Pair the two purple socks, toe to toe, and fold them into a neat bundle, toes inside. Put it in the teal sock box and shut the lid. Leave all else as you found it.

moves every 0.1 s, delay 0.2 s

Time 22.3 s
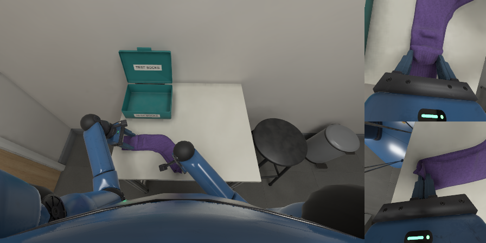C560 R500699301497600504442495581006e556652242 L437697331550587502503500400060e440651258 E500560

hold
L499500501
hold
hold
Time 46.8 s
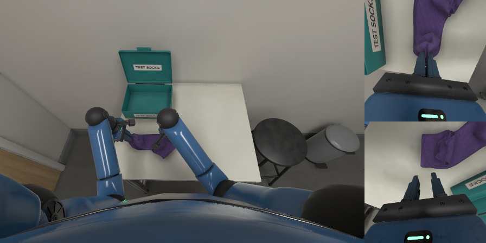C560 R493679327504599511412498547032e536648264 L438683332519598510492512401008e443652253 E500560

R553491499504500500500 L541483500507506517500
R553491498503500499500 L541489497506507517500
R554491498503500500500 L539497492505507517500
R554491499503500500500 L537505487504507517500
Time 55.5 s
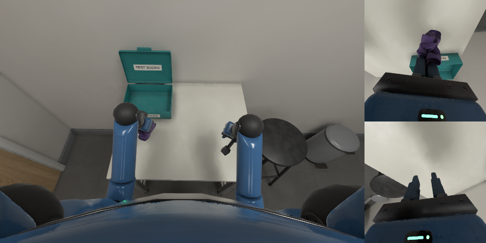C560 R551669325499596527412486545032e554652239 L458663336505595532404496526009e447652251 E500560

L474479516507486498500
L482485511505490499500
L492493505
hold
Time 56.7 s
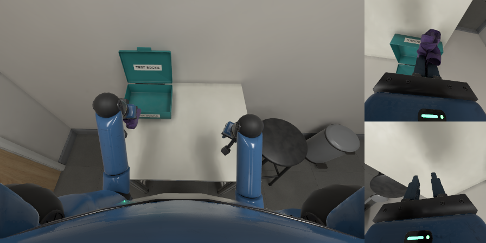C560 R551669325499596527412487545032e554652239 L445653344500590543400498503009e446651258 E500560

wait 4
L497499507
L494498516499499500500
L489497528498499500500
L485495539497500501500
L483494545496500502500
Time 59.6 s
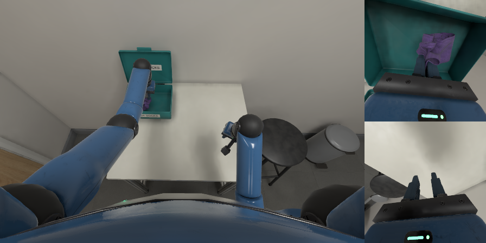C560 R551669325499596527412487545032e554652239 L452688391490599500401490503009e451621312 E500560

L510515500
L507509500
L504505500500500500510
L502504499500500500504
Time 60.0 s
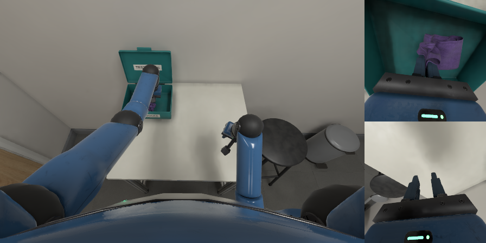C560 R551669325499596527412487545032e554652239 L458695391488599500401488503009e455619314 E500560

hold
L501504500500500499500
hold
L499502499
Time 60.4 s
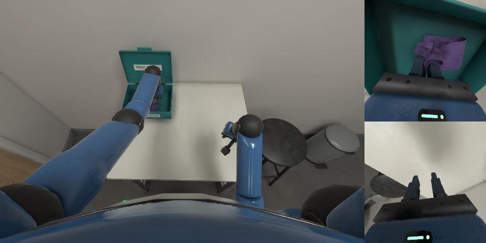C560 R551669325499596527412486545032e554652240 L459696391487599500401487504019e456618315 E500560

hold
hold
L501503500500500499520
hold
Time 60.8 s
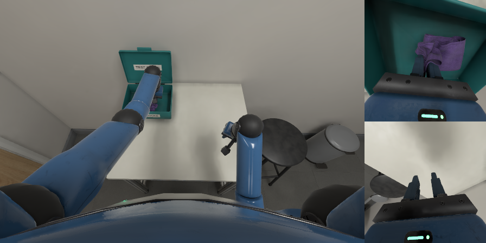C560 R551669325499596527412486545032e554652240 L459696391487599500401487504014e456618315 E500560

L503503499500500499534
L505503499
L506503499499500500540
L506502500
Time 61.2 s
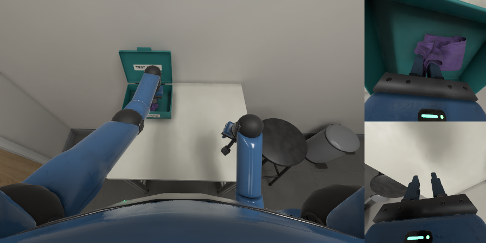C560 R551669325499596527412486545032e554652240 L459696391488599501401488504023e456618315 E500560

L507501500
L507500499
L507497499500500499500
L506489499500500497500
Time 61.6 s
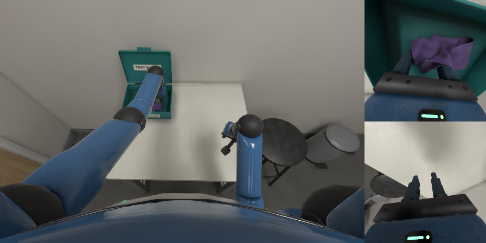C560 R551669325499596527412486545032e554652239 L463696391487599500401487504064e457616315 E500560

L504479499500500496500
L501468500500500495500
L500462500500500494500
L500463500500500494500
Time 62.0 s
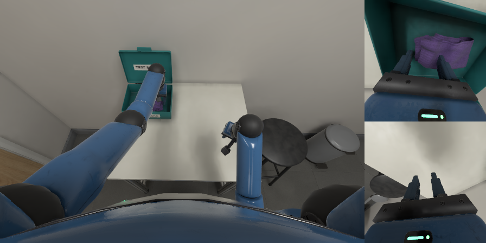C560 R551669325499596527412487545032e554652239 L465691391491600500401491504063e458619313 E500560

L500470499499500495500
L500482500499500497500
hold
hold
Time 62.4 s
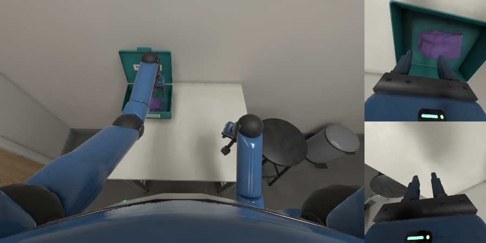C560 R551669325499596527412486545032e554652240 L466676391499600500400499504063e455621312 E500560

hold
L499495501505500500500
L498489502511500499513
L497482503518500499500
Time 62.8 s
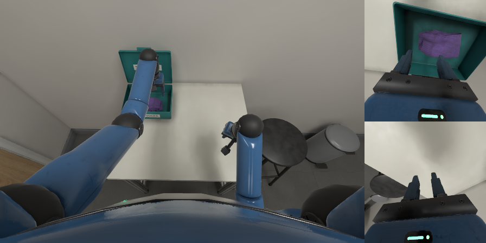C560 R551669325499596527412486545032e554652239 L465675391500600500400500504063e455621312 E500560

L496475505525500499524
L496469507530500499500
L494465509533500499500
L489461513533500499500
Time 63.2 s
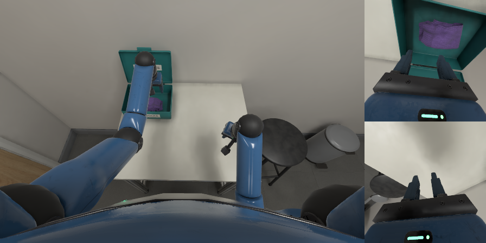C560 R551669325499596527412487545032e554652239 L464667393501597526400500504066e453632301 E500560

L484459518533500499500
L480457522534500499500
L479456523534499499500
L482458524534500499500
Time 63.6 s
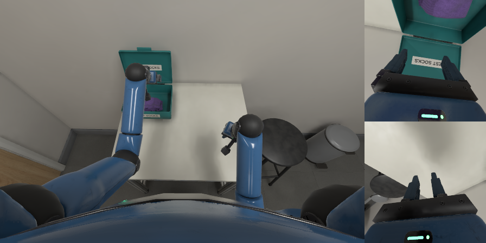C560 R551669325499596527412486545032e554652240 L460651398503573568400500504087e450642286 E500560

L487463523533500499500
L493472520529500499500
L498480517524500499500
L500490510515500499500
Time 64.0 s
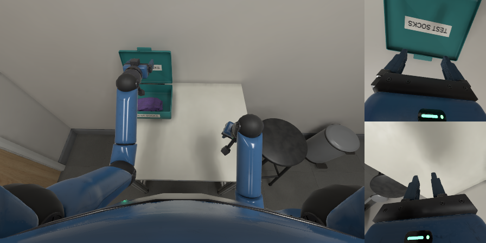C560 R551669325499596527412486545032e554652239 L452633408504532595400500504087e447645279 E500560

hold
hold
hold
L501500504
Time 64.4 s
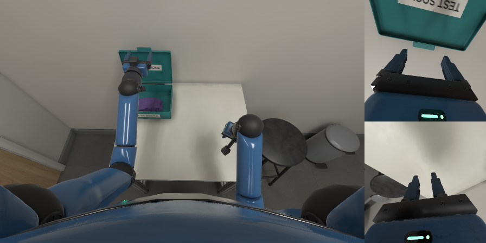C560 R551669325499596527412487545032e554652239 L452628413504509600400501504087e447646278 E500560

L502501510
L503502518
L503502523
L503502524
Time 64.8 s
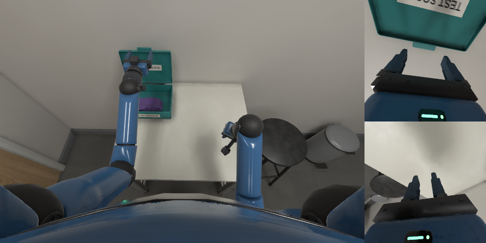C560 R551669325499596527412486545032e554652240 L452628415504509600400500504087e447645280 E500560

L503501520500499500495
L501500514
L500500509500500500495
L500500504500500501495
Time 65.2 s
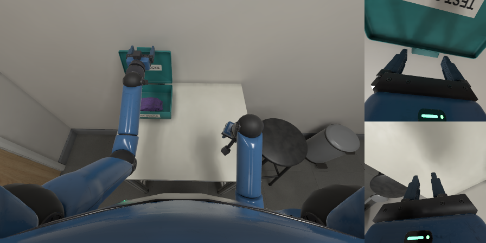C560 R551669325499596527412487545032e554652239 L453629425503509600400500503087e448641288 E500560

hold
L500500500499500500495
hold
L500499500500500500495
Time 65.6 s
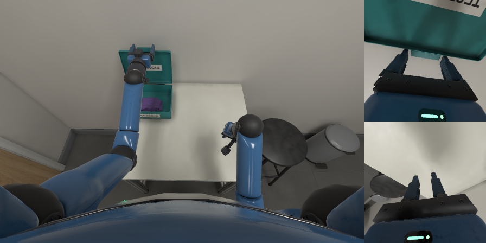C560 R551669325499596527412487545032e554652239 L454629427503509600400500503082e448639290 E500560

hold
L500500499500500500495
hold
L499500500500500500495
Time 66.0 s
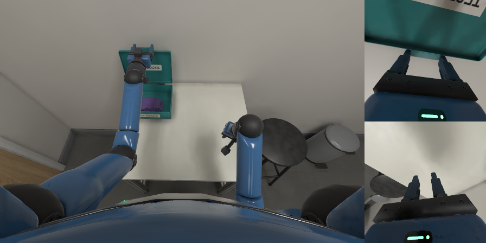C560 R551669325499596527412487545032e554652239 L453629427503509600400500503072e448639291 E500560

hold
L500500500500500500495
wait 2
L499499492
L499499482
L499500469498501500500
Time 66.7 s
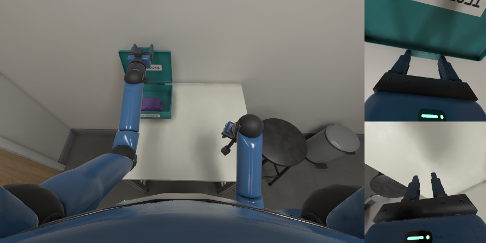C560 R551669325499596527412487545032e554652239 L453629427503509600400500503069e448639291 E500560

L498502457
L498508451497501500500
L497513449497501500500
L498519451496501500504
